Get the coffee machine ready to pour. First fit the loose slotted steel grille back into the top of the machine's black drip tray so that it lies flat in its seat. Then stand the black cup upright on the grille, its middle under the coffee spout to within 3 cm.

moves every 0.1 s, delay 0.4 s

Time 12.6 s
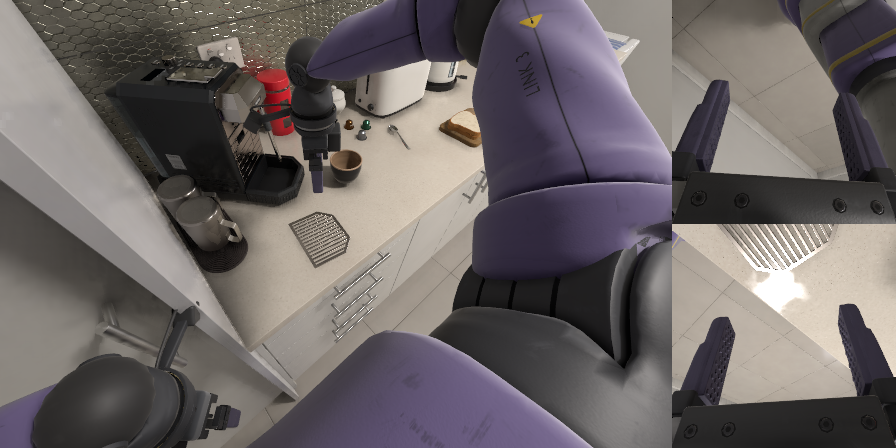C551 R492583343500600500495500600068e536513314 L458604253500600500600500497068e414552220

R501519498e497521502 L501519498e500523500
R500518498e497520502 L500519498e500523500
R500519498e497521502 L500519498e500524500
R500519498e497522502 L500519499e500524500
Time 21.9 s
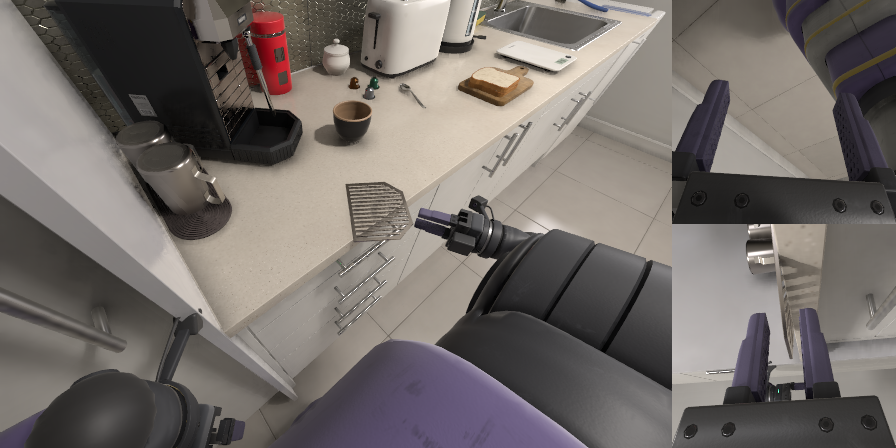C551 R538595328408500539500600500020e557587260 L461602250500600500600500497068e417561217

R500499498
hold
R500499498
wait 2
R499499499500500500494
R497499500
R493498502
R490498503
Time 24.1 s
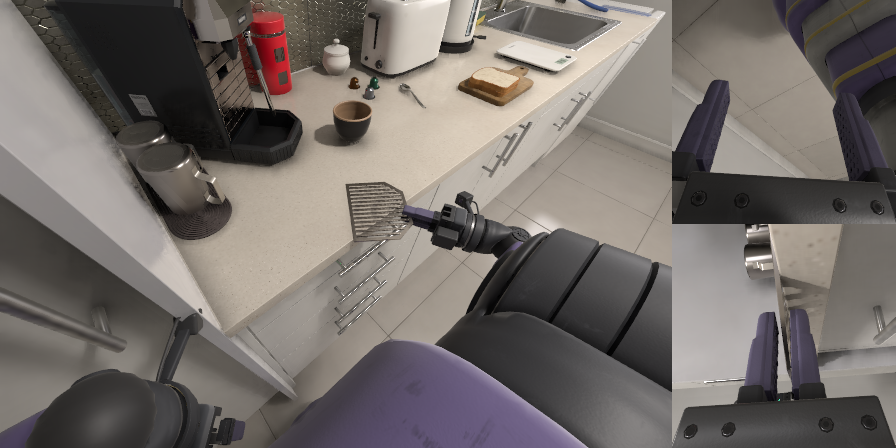C551 R532594331408500539500600500002e554589261 L461602250500600500600500497068e417561217

R499484500
R492476507500501500500
R485469515501502500500
R480466520501503499500
R476468524500505498500
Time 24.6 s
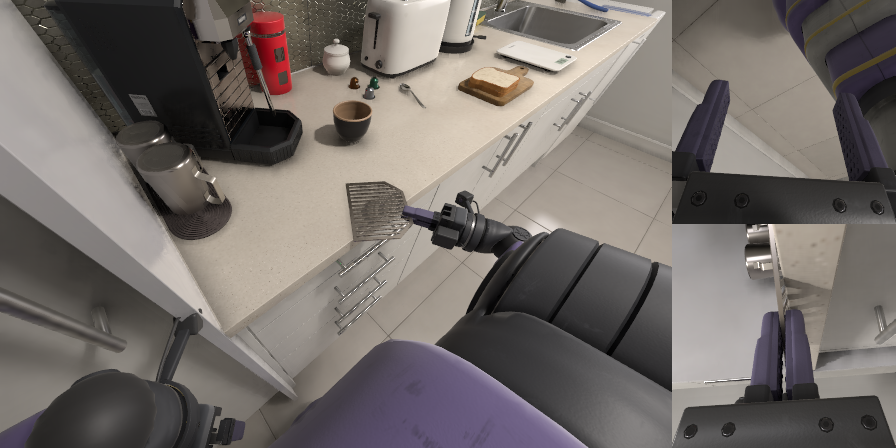C551 R532593331408500539500600500002e554588261 L461602250500600500600500497068e417561217

R474473527500505498500
R472480529501505499500
R470488532501506498500
R467494534500506498500
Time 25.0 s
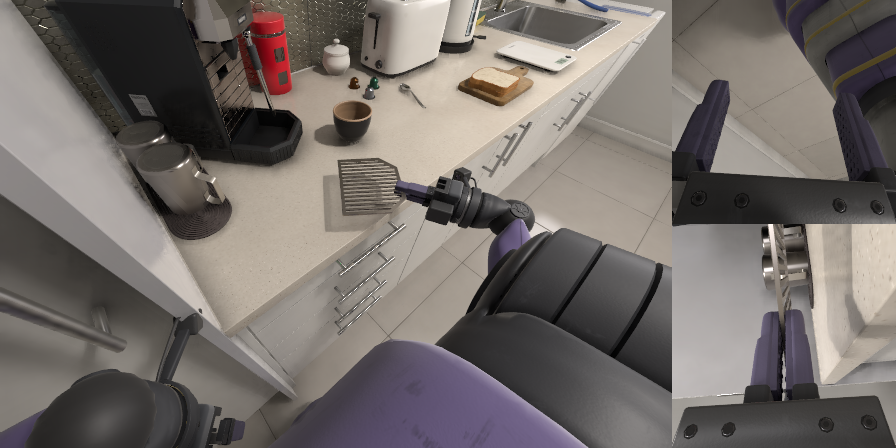C551 R526581337409502541502600500002e554588264 L461602250500600500600500497068e417561217

R467498534500506498500
R468499534500507497500
R469501533500506497500
R472504530500505498500
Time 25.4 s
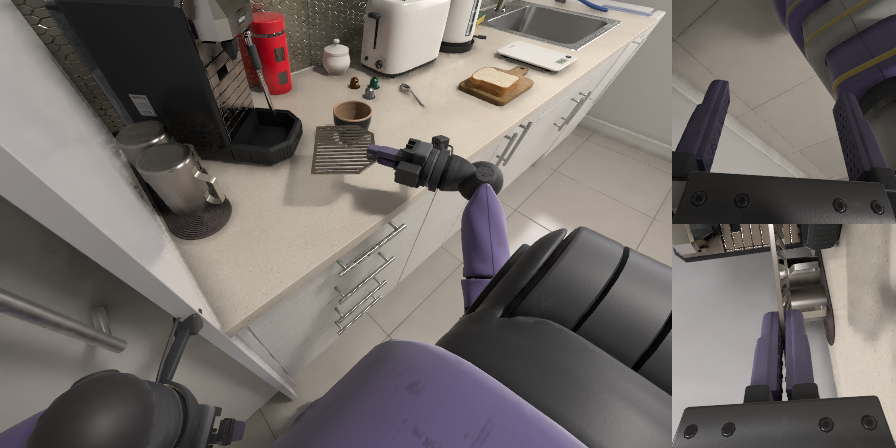C551 R513573351413505548505600500002e551587275 L461602250500600500600500497068e417561217

R479508524501504498500
R486512517
R492511511
R496507506
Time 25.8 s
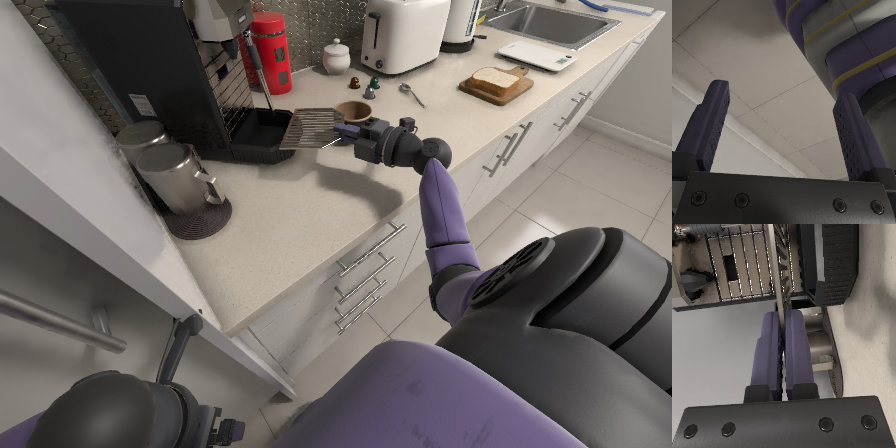C551 R498573367417508556509600498002e542584286 L461602250500600500600500497068e417561216

R499503501
hold
R500499498
hold
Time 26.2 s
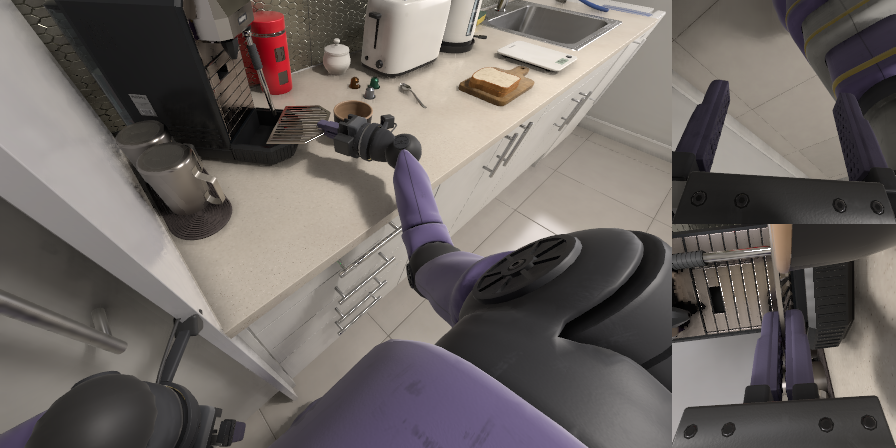C551 R492577376419509558510599499002e536581292 L461602250500600500600500497068e417561216

R499499499
R498500499
R497502499500500501500
R495503500
R492503501
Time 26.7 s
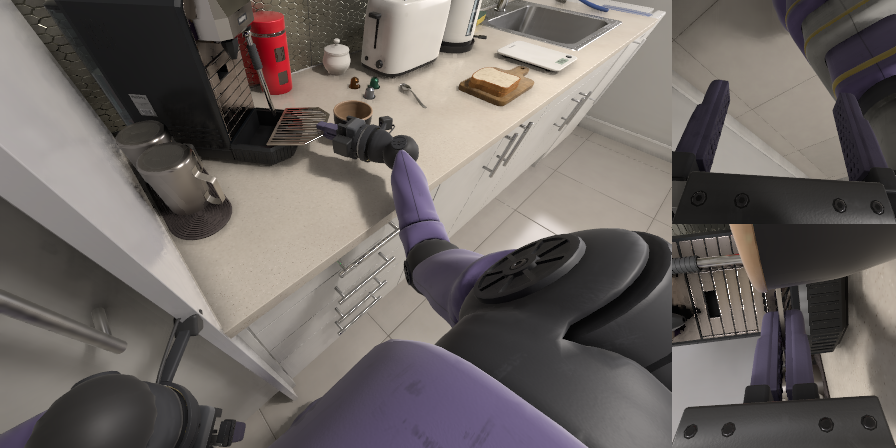C551 R491579376419509558511599499002e535581293 L461602250500600500600500497068e417561216

R489503500500500501500
R488501500500500502500
R487501500500500502500
R487501500501500502500
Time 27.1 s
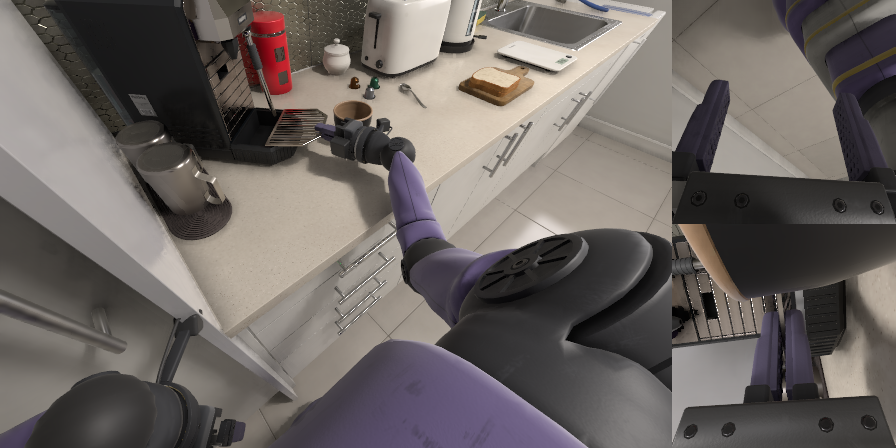C551 R490580377419509558510600499002e534581293 L461602250500600500600500497068e417561216

R488501500501500502500
R490500499500500502500
R493499499
R496499499
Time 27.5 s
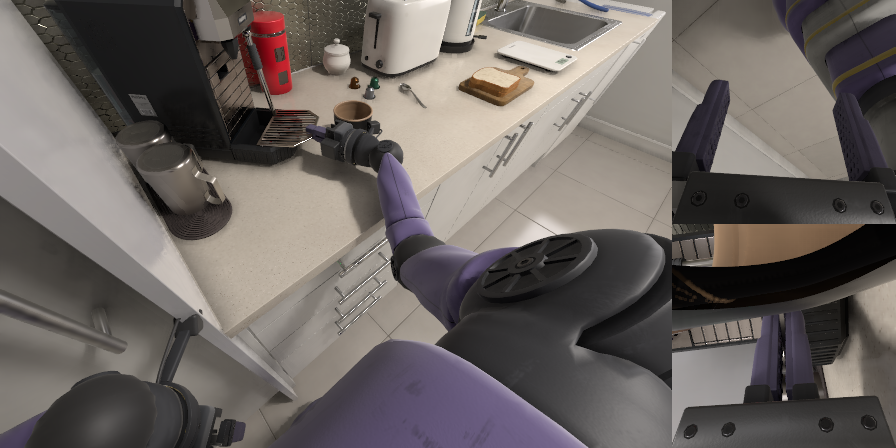C551 R485581378419507558507600499002e530580294 L461602250500600500600500497068e417561216

hold
hold
hold
hold
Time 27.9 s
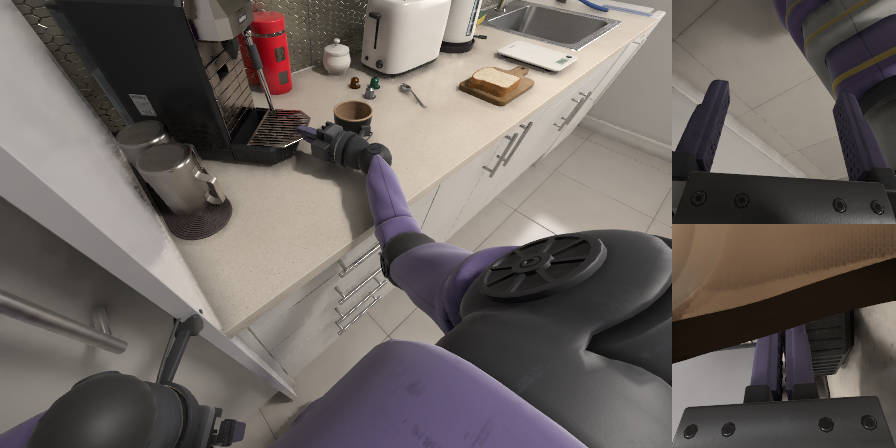C551 R480582379419504559505600499002e527579295 L461602250500600500600500497068e417561216

R500498497
hold
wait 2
R500499498500500500510
hold
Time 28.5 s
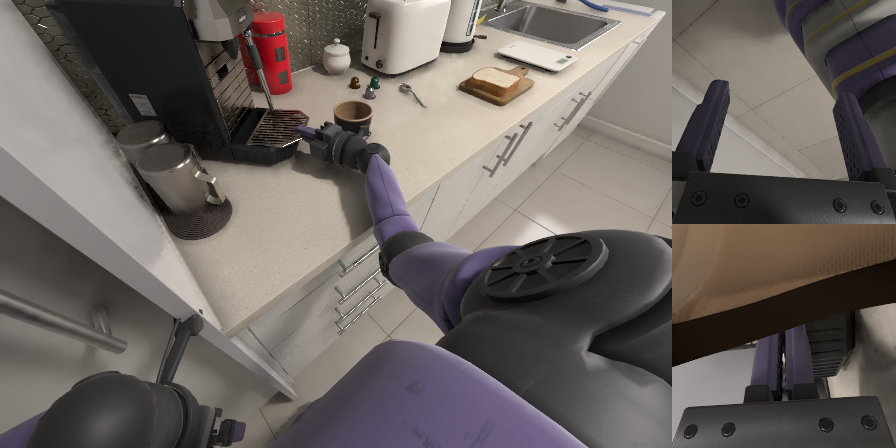C551 R480582379419504559505600499002e527579295 L461602250500600500600500497068e417561216

hold
hold
hold
hold
hold
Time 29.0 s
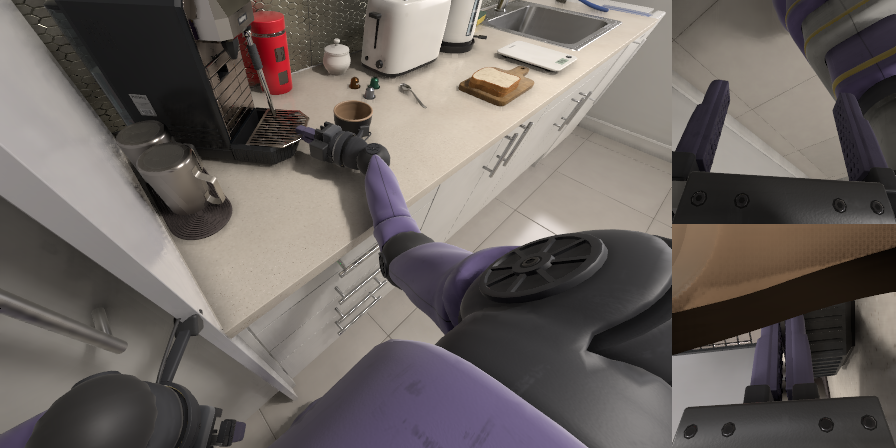C551 R480582379419504559505600499012e527579295 L461602250500600500600500497068e417561216

hold
R503498497
R506498496
R510499495
R513499494
R511498495
R507499496
